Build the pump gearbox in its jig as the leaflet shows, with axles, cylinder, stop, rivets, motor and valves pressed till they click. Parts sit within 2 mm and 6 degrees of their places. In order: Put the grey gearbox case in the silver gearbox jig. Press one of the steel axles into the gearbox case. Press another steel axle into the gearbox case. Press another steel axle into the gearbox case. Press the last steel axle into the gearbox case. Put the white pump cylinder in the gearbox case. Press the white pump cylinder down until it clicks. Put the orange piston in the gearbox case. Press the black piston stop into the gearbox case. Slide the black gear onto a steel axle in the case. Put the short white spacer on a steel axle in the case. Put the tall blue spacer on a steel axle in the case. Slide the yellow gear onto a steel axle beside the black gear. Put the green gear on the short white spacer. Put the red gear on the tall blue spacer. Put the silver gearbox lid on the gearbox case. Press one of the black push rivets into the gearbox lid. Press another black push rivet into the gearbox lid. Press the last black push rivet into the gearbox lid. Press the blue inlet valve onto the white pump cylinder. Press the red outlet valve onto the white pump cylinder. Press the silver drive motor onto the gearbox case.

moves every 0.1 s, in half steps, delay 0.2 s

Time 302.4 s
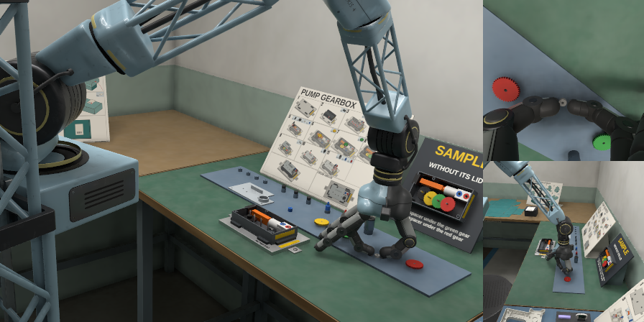C519 R585647521500600500404500528008t500483658i530625657m500515660r470624658e529490469

Rt500499499m500499499
Rt500501498i500497503m500496497r500497503
Ri500493506m500495497r500493506
Rt500503498i500493506r500493506
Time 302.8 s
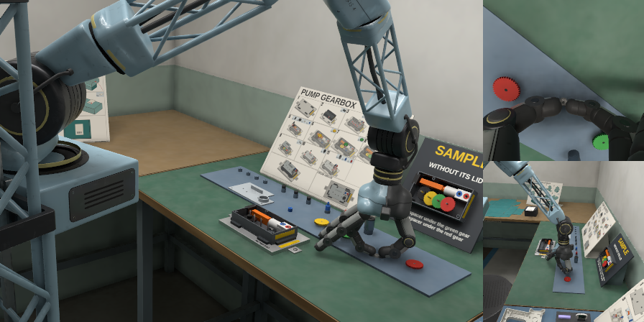C519 R585647521500600500404500528004t500485658i530625657m500513660r470625657e529490469

Ri500492506r500492506
R500496500i500492506r500492506
R500488500i500492506
R494474501i500492505r500492506
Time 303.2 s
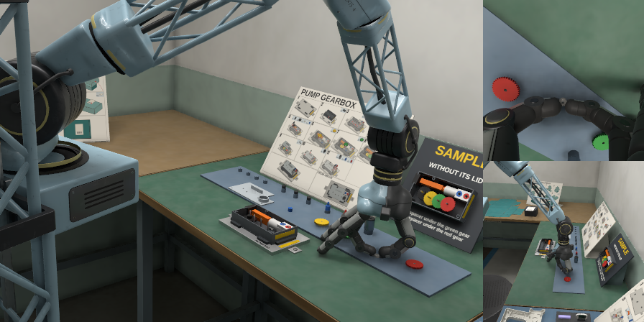C519 R585647521500600500404500528004t500485658i530616664m500512660r470618662e529490469

R485458505m500496498r500492505
R466448513r500493504
R439448521i500496502r500495503
R420456529500502500500r500496502
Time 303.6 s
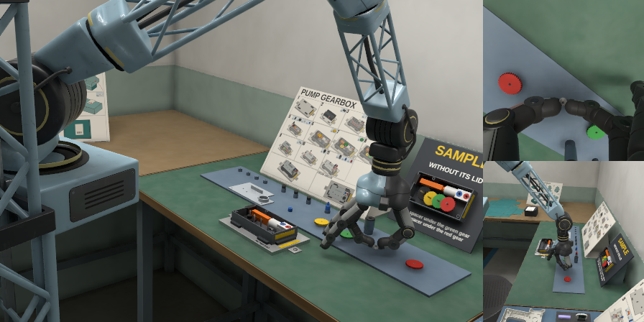C519 R583640521500600500404500528004t500485658i530607670m500512660r470609669e526486468

R413466532
R411476531i500498501r500497502
R409482532i500497501r500497502
R407488533i500497502e467468523
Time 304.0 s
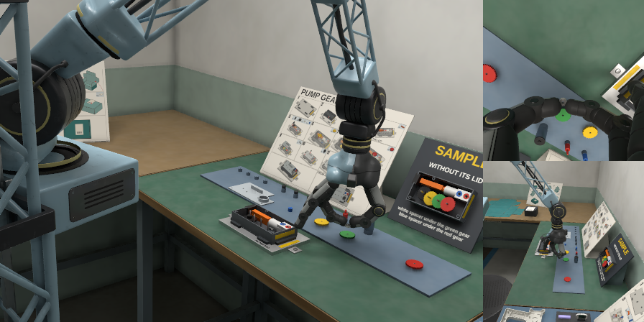C519 R566631527501600500404501529004t500485658i530604672m500512660r470604672e517473472

R405492534e469472527
R405498534e469474536
R406502536501502502500e468476543
R407508533
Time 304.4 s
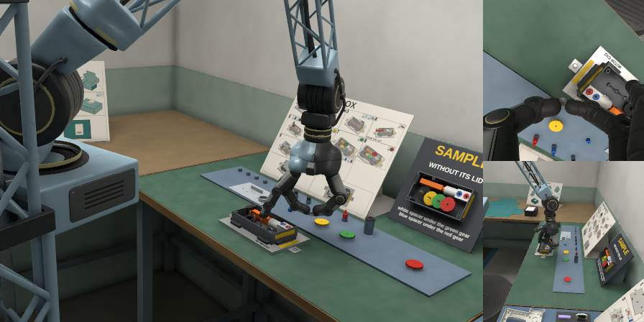C519 R546629534501600500404501529004t500485658i530601673m500512660r470601673e509465479

R411514531
R424520527
R447526520
R471524510
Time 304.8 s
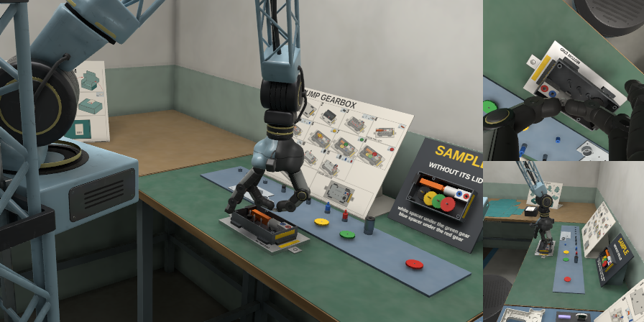C519 R526631542501600500405501530004t500485658i530601674m500512660r470601673e502461489

R488512504
R498502501
hold
hold
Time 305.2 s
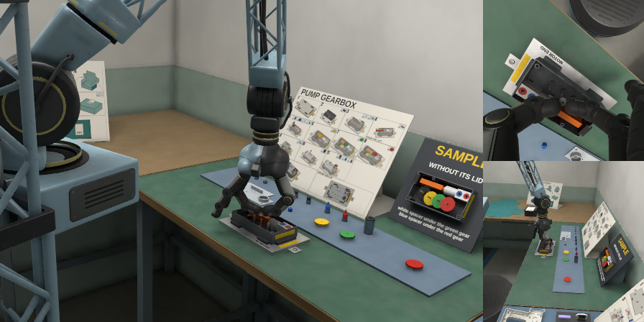C519 R521635544500600500405500530004t500485658i530601674m500512660r470601673e500462496

R500502500
R500504500
R500506500
R501506502499500503500
R500506500
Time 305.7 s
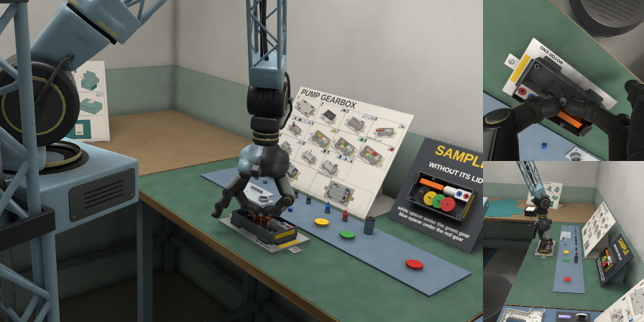C519 R521636544500600500405500530004t500485658i530601674m500512660r470601673e501462497

R502506499
R500504500
R500504500
R500506500
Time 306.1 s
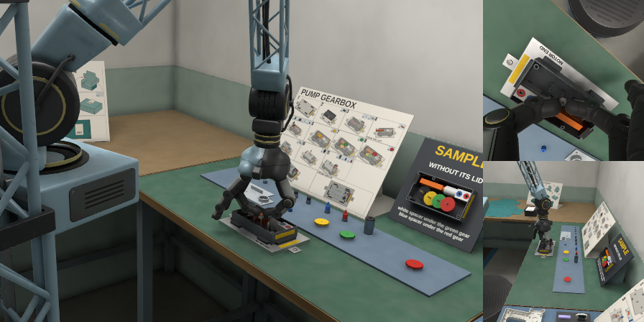C519 R521637544499600500405499530004t500485658i530601674m500512660r470601673e502463496

hold
R500506500
R500508500
R500510500
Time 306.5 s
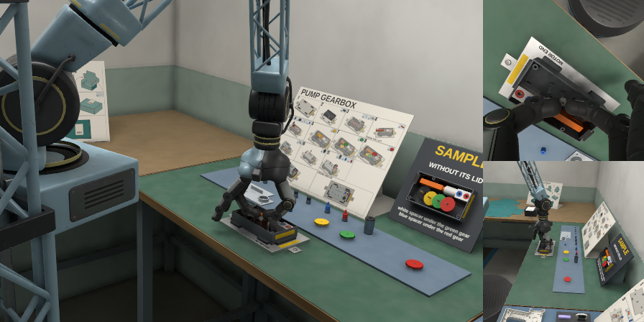C519 R521638544499600500405499530004t500485658i530601674m500512660r470601673e503464497

R500510500
R498508501
hold
hold
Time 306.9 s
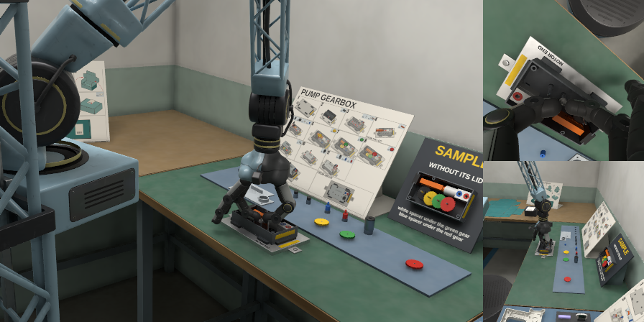C519 R521640544499600500405499530004t500485658i530601674m500512660r470601673e504465499

hold
Rt500502499i500499500r500499500
Rt500501500i500499500m500499500
R501498497t500499500i500501500m500501500r500501500
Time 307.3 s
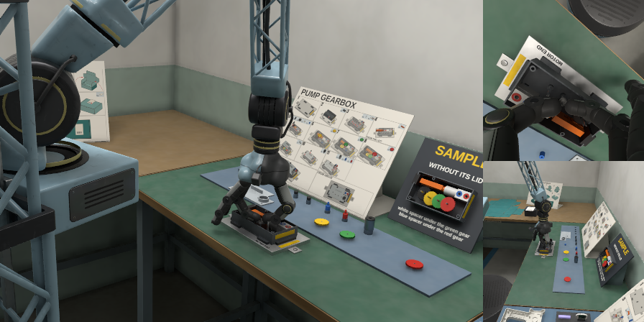C519 R521640544499600500405499530004t500485658i530601674m500512660r470601673e504466499

Ri500501500r500501500
Rt500498500i500504498m500502500r500503498
Rt500497500i500507496m500504500r500507496
Rt500497500i500515491m500504500r500515490
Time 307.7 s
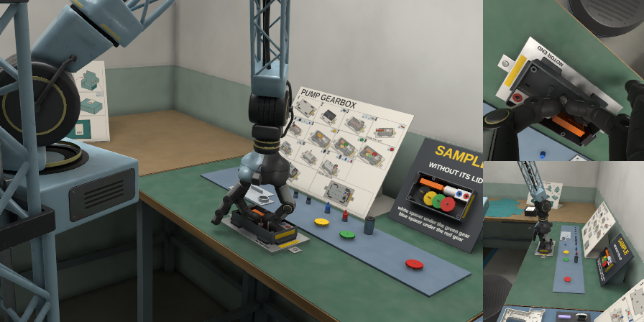C519 R521640543499600500405499530005t500484658i530601674m500513660r470602673e504465499

Rt500497500i500515490r500515490
Ri500513491m500502500r500514490
Ri500509492r500510493
Ri500506494r500506495
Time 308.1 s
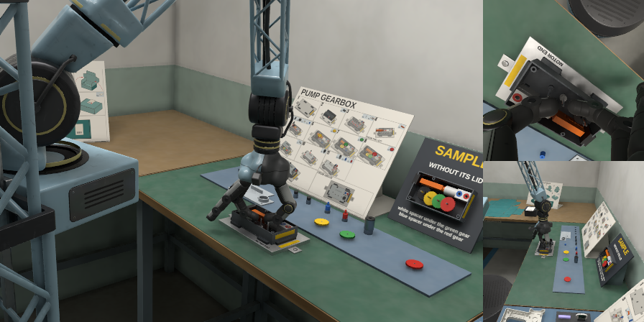C519 R521640543499600500405499530012t500481658i530616664m500517660r470616664e504465499

R500498500i500505496
R500496500i500505496r500502498
R498490501r500503497
R499486503500502500500i500504496
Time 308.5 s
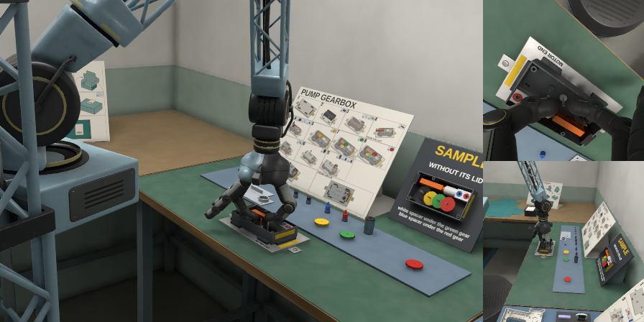C519 R521640544499600500405499530014t500480658i530620661m500517660r470622659e504465499

R502484504500508500500i500502498
R505488506500516500500
R507490510500526500500r500504496
R506494513500534500500
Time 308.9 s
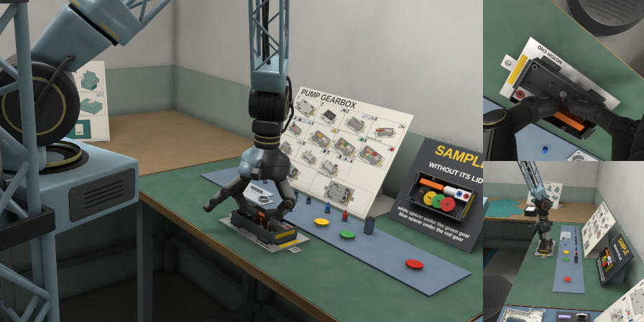C519 R521637544499600500406499534014t500480658i530624657m500517660r470622659e502464497

R506496513500536500500
R507496510500536500500
R507496510500538500500
R508496512502538499500
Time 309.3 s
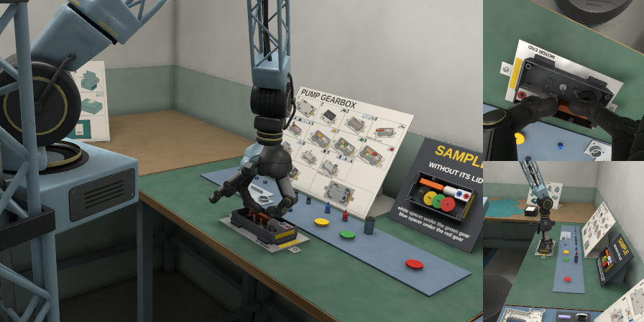C519 R522636547499600500417499556014t500480658i530625657m500517660r470622659e500463500

R506498513502536499500
R506498513500536500500
R508498512500538500500
R508498512500538500500
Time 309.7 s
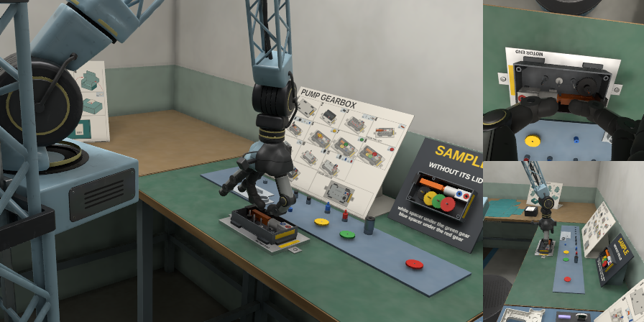C519 R524635549499600501436499577014t500480658i530625657m500517660r470622659e498462503

R507498510500536500500
R506498513500536500500
R506498513500536500500
R508498512500536500500
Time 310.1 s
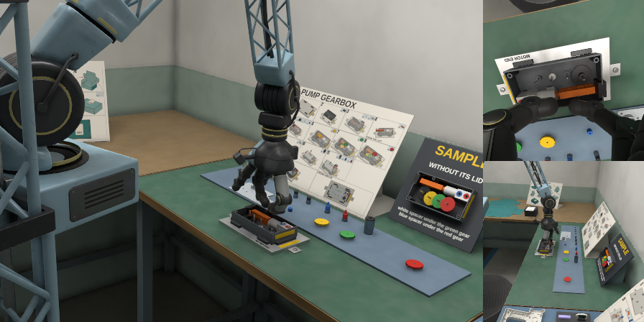C519 R526635551500600500461499592014t500480658i530625657m500517660r470622659e496462507

R508498512500536500500
R508500512500538500500
R506500513500538500500
R506498513500536500500
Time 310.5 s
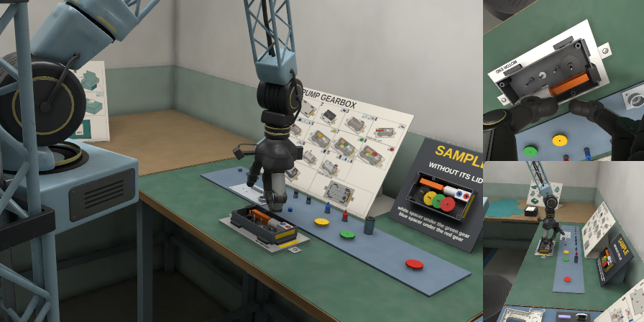C519 R527635554499600500488500599014t500480658i530625657m500517660r470622659e494463511

R506498513500536500500
R507500510500536500500
R507500510500536500500
R508500512500538500500
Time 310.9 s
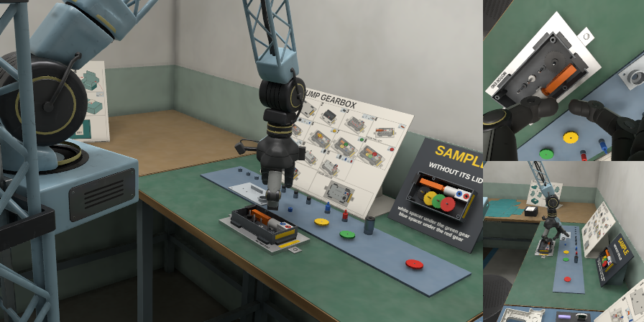C519 R529635557500600500516500599014t500480658i530625657m500517660r470622659e492463515

R506500513500538500500
R506500513500536500500
R506498513502536499500
R508498512502536499500
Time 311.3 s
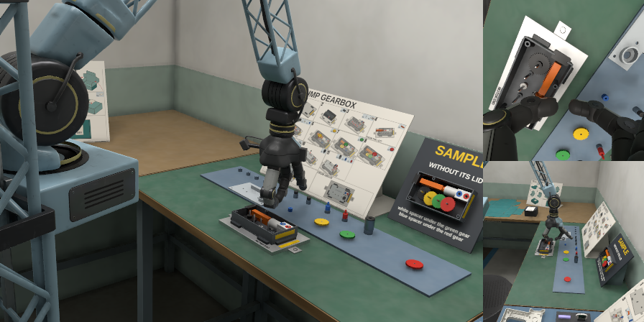C519 R530635559499600500543500590014t500480658i530625657m500517660r470622659e490464519

R508500512500536500500
R508500512500538500500
R506500513500538500500
R508500512500536500500
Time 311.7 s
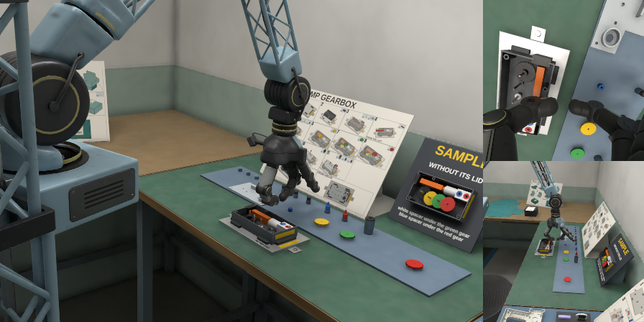C519 R532635562500600501569500572014t500480658i530625657m500517660r470622659e488465524

R506502513500536500500
R508502512500536500500
R506500513500536500500
R508500512500538500500
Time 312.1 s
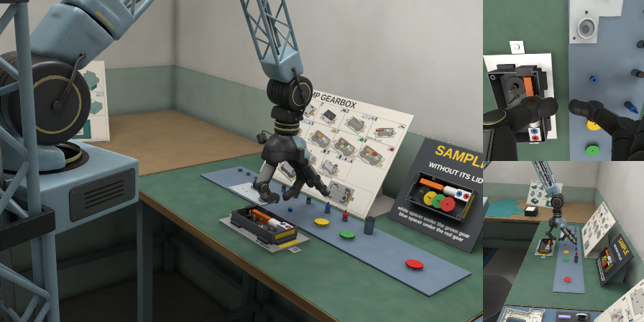C519 R534635564500600500585500553014t500480658i530625657m500517660r470622659e486466527

R508502512500536500500
R507502510500536500500
R505502511500536500500
R506500513500538500500
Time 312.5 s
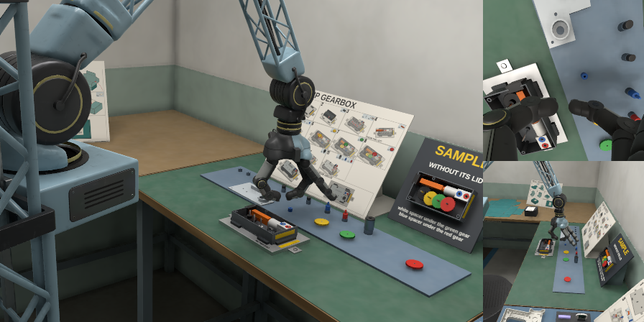C519 R536635567500600500596500527014t500480658i530625657m500517660r470622659e484468532

R508502512500538500500
R506502513500534500500
R504502507499520498500
hold
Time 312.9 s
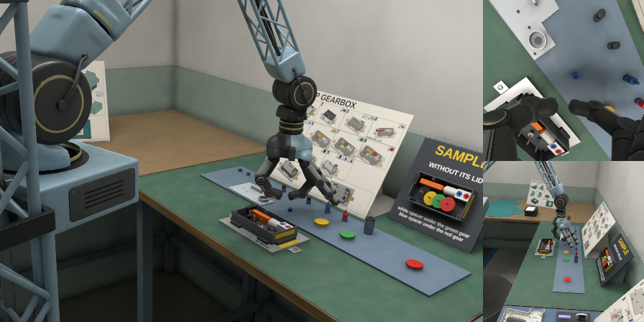C519 R537636569500600500600500499014t500480658i530625657m500517660r470622659e481470536

hold
R504500504500516500500
R507500510500532500500
R506502513500536500500
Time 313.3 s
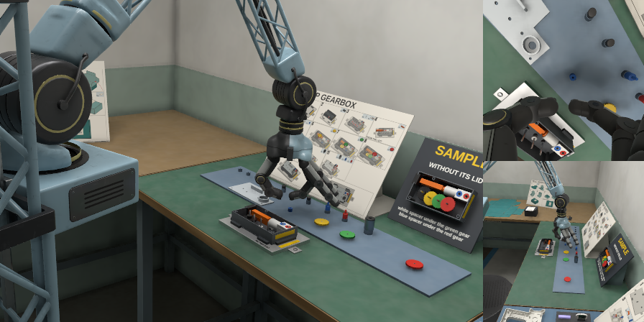C519 R538636570500600500600500492014t500480658i530625657m500517660r470622659e480470538

R507504510500536500500
R505504511501538502500
R506504513502538499500
R508504512502536499500
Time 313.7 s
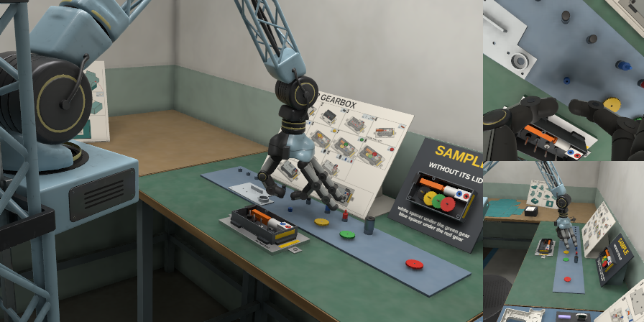C519 R539636572500600500594500465014t500480658i530625657m500517660r470622659e478473542

R507504510500536500500
R507506510500536500500
R505508511500534500500
R504510509500524500500
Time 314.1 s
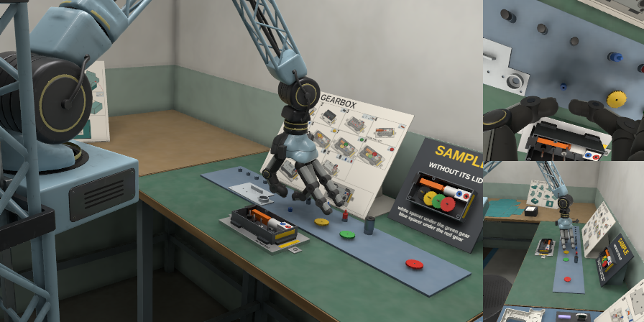C519 R541637575500600500580500440014t500480658i530625657m500517660r470622659e476475546

R505512506500514500500
R502508504
R501504502
hold
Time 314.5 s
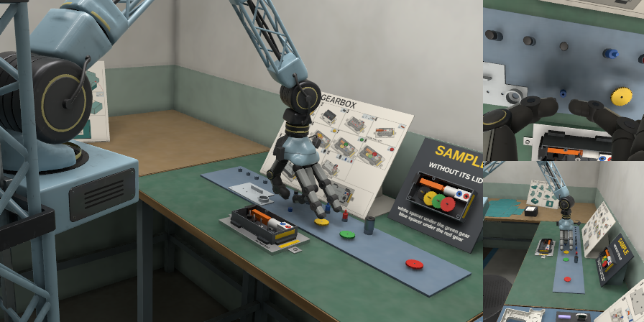C519 R542640577500600500569500428014t500480658i530625657m500517660r470622659e475479550

R500500500
hold
hold
R500514500
R500526500
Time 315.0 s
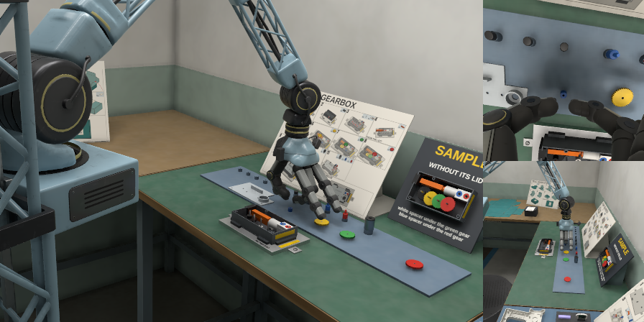C519 R542640577500600500569500428014t500480658i530625657m500517660r470622659e475479550

R502530499
R502522499
R500512500
R500504500
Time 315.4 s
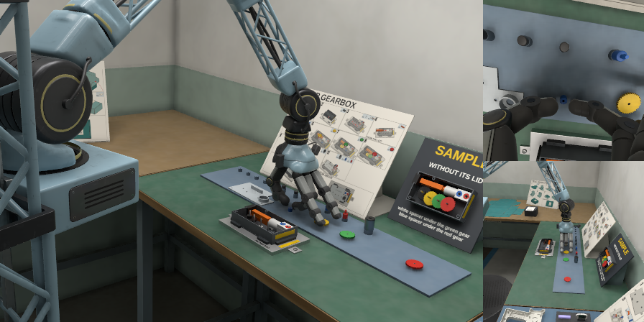C519 R542645577500600500569500428014t500480658i530625657m500517660r470622659e477482551

hold
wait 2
Rt500504500m500497500r500502498
Rt500505500m500495500
Rm500495500
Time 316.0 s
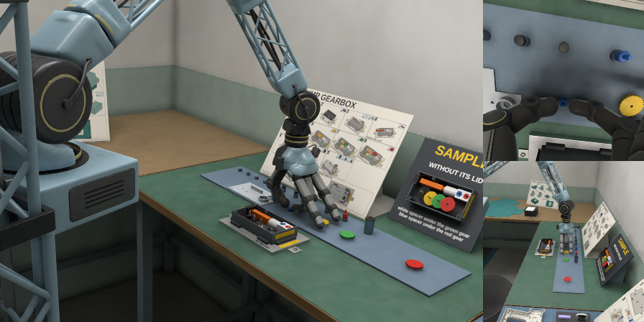C519 R542646577500600500569500428014t500480658i530625657m500517660r470622659e478483552

Rt500504500m500495500r500503497
Rt500504500m500495500
Rt500499500m500499500
Rt500501498i500498502m500496497r500503498
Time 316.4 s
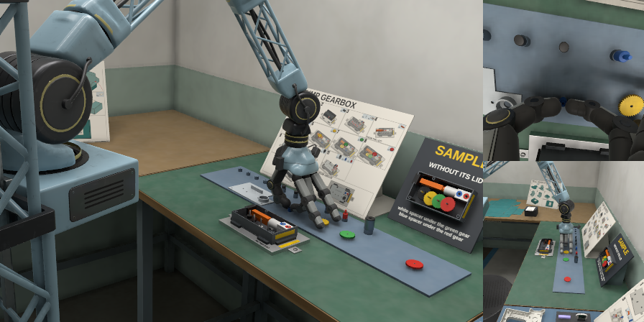C519 R542646577500600500569500428004t500485658i530625657m500512661r470621661e478483552

Rt500502497i500493506m500494496r500499501
Rt500504497m500493496r500494505
Ri500493506r500492506
Rt500505498i500492506r500491507
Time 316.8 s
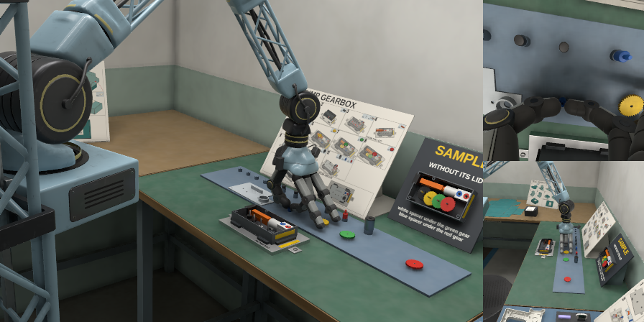C519 R542646577500600500569500428004t500484658i530621660m500511660r470621660e478483552

Ri500492506r500493505
R500496500i500492506r500492505
R500488500t500505497i500492505r500494504
R497482499500496500500r500494504
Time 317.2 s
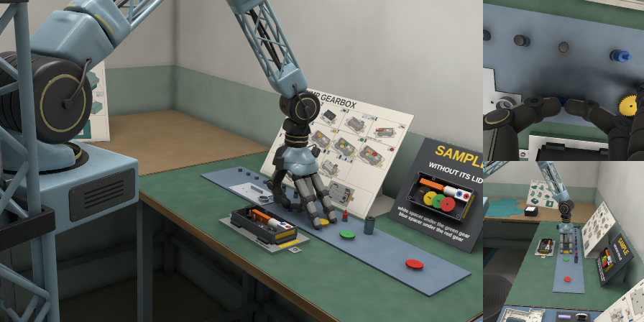C519 R542646577500600500569500428004t500484658i530613667m500511660r470613667e478483552

R496480496500486500500i500497502r500493504
R495478494500476500500i500496502r500495503
R494478492500468500500
R491478491500464500500i500497501r500497502
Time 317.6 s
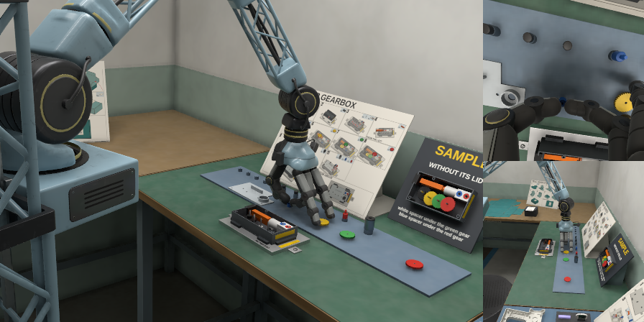C519 R541642576500600500574500433004t500484658i530606671m500512660r470604672e477480550

R491478491500462500500i500497502
R491478491500462500500i500496502r500498501
R491478491498462501500r500500499
R491480491498462501500
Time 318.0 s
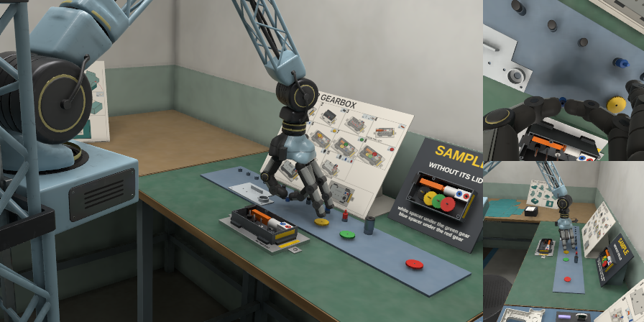C519 R540637575500600501590500456004t500484658i530602674m500512660r470601674e477475545

R491480491500462500500i500498501r500499500
R492480488500462500500i500498501r500495502
R492480488501462502500
R491480487498462501500
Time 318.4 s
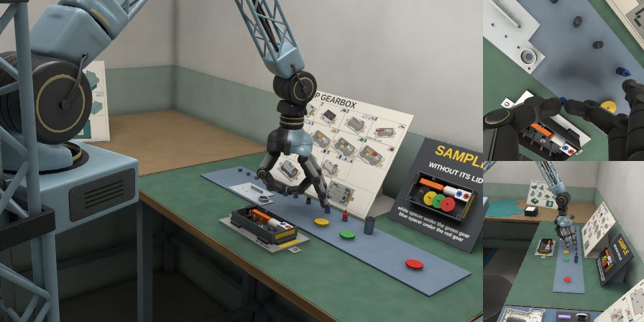C519 R538633572500600500599500483004t500484658i530598675m500512660r470600674e477470540

R491480487498462501500
R489480487500462500500
R490482485500462500500
R491482487500462500500
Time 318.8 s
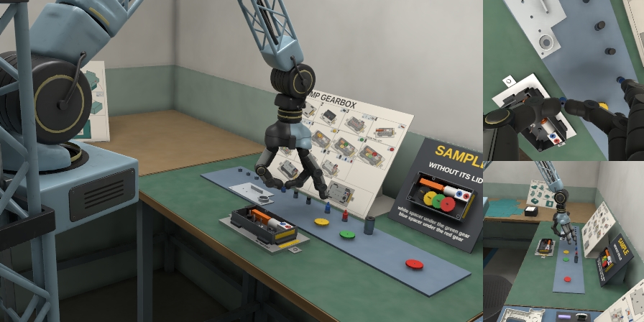C519 R536628570500600500599500513004t500484658i530597676m500512660r470596676e478465534

R489484487498462501500
R490484485498462501500
R490484485500462500500
R491484482500462500500
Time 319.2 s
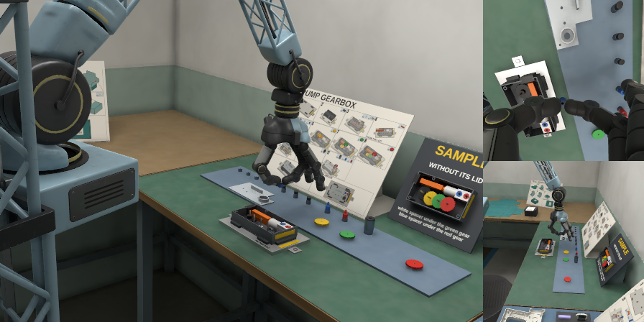C519 R533625567500600500591500541004t500485658i530596676m500512660r470596676e478461528

R489486483501462502500
R491486482498462501500
R490486480498462501500
R487486484500462500500
